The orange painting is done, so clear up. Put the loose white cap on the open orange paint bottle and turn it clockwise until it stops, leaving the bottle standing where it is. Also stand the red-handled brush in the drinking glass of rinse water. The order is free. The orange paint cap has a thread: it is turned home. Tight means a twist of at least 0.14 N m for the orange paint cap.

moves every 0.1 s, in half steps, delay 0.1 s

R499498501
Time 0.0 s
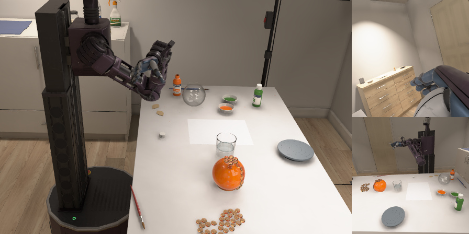C531 R485637539528542414414471458081t513490603i518589604m503590605r489590602l476588586e480685619

hold
R497492500494502500500
R496480493486504503500
R495466486477508505500
R492452480470510509500
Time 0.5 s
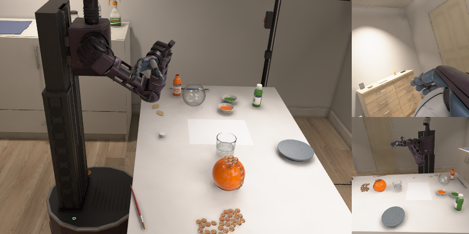C531 R484634538526537411414467461081t513490603i518589604m503590605r489590602l476588586e480685617

R492438477462512512500e499514448
R493422479450514515500e497516436
R500410483443514519500e493516424
R506402489437512525500e487516409
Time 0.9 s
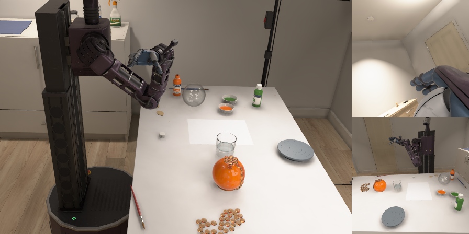C531 R483620533515512402415450481081t513490603i518589604m503590605r489590602l476588586e480688607

R514396497430512532500e479516398
R524400507424510540500e465520386
R534414520420508553500e442524378
R540438539416506565500e411530371
